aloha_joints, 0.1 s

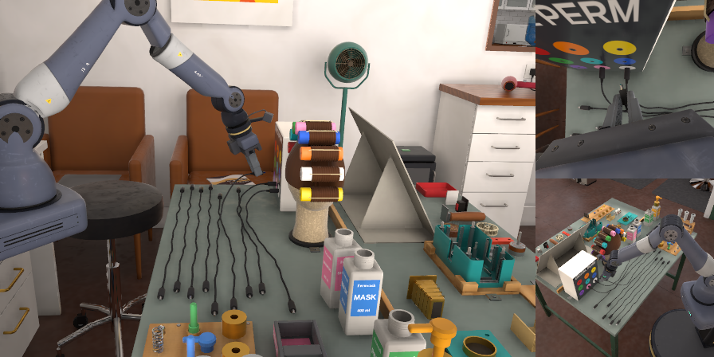R joints 21 51 76 -7 29 14, 616 -226 114, 34 -19 -92, -50 -87 0, 12. Torso joints 524. Base. Camera -439 -1042 545, 76 56 -32, 60 -80 4
[0.364, 0.899, 1.333, -0.120, 0.513, 0.248, 0.11, 0.524, 0.000, 0.000, 0.000]

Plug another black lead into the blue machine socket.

[0.347, 0.931, 1.277, -0.236, 0.563, 0.505, 0.00, 0.524, 0.000, 0.000, 0.000]
